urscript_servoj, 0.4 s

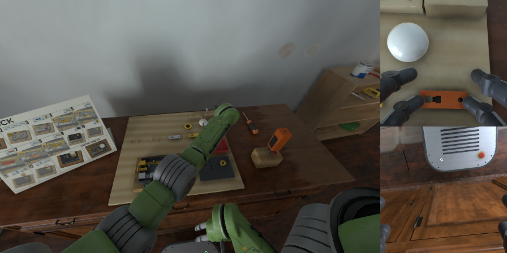R joints -37 -66 45 124 133 130 85, 181 -121 885, 0 0 -100, 9 100 0, 126, tips 18 -74 147, 18 74 147, -18 74 147, -18 -74 147. L joints -43 40 40 16 5 -89 161, 636 -204 997, 50 0 -87, 0 -100 0, 59, tips 18 37 147, 18 -37 146, -18 -31 148, -18 32 148. Torso joints 753. Base. Camera 111 -12 1600, 68 -8 -73, -12 -99 0
servoj([-0.6524, -1.1504, 0.7894, 2.1669, 2.3236, 2.2694, 1.4896]) # right
rq_move(0) # right
set_thumb([0.018, -0.074, 0.147]) # right
set_index([0.018, 0.074, 0.147]) # right
set_middle([-0.018, 0.074, 0.147]) # right
set_ring([-0.018, -0.074, 0.147]) # right
servoj([-0.7499, 0.6970, 0.7042, 0.2815, 0.0947, -1.5457, 2.8063]) # left
rq_move(136) # left
set_thumb([0.018, 0.037, 0.147]) # left
set_index([0.018, -0.037, 0.146]) # left
set_middle([-0.018, -0.031, 0.148]) # left
set_ring([-0.018, 0.032, 0.148]) # left
set_torso([0.753])
set_base([0.000, 0.000, 0.0000])

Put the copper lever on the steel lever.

servoj([-0.6572, -1.1511, 0.7889, 2.1686, 2.3227, 2.2700, 1.4937]) # right
servoj([-0.7469, 0.6187, 0.8660, 0.3013, 0.1534, -1.6681, 2.8171]) # left
rq_move(137) # left
set_index([0.018, -0.038, 0.146]) # left
set_middle([-0.018, -0.022, 0.146]) # left
set_ring([-0.018, 0.023, 0.147]) # left
set_base([0.000, 0.000, -0.0001])
